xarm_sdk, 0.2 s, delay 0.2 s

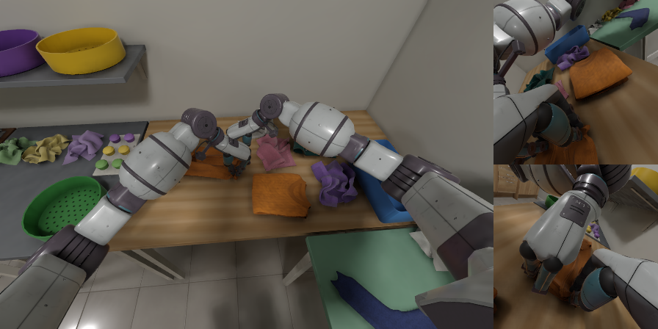R 737 -117 23, 2 7 -100, 30 95 7, 0, tips 22 48 154, 28 66 155, 4 58 153. L 642 -89 22, 2 7 -100, 11 99 7, 0, tips 20 -47 154, 31 -64 155, 6 -65 154. Base. Head -14 51. Camera 197 -18 618, 61 -15 -78, -24 -97 0
right.set_servo_cartesian([736.9, -117.2, 23.0, 175.9, -0.1, 162.3])
right.set_gripper_position(0)
right.move_thumb(21.9, 47.6, 154.0)
right.move_index(28.4, 66.2, 155.4)
right.move_middle(4.0, 57.9, 153.2)
left.set_servo_cartesian([641.9, -89.3, 22.5, 176.0, 1.0, 173.8])
left.set_gripper_position(0)
left.move_thumb(20.4, -46.6, 154.3)
left.move_index(30.9, -63.6, 155.2)
left.move_middle(5.9, -64.9, 154.5)
base.move(0.0, 0.0, 0.0)
head.move(-14.1, 51.2)

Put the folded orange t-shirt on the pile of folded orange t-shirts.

right.set_servo_cartesian([738.8, -115.2, 33.1, 176.5, -0.1, 162.3])
right.move_thumb(25.9, 85.0, 137.3)
right.move_index(28.9, 40.3, 143.6)
right.move_middle(6.7, 49.1, 148.0)
left.set_servo_cartesian([643.6, -85.1, 32.8, 177.2, 0.8, 173.8])
left.move_thumb(26.2, -85.8, 136.4)
left.move_index(28.0, -38.4, 143.5)
left.move_middle(6.8, -53.1, 148.1)
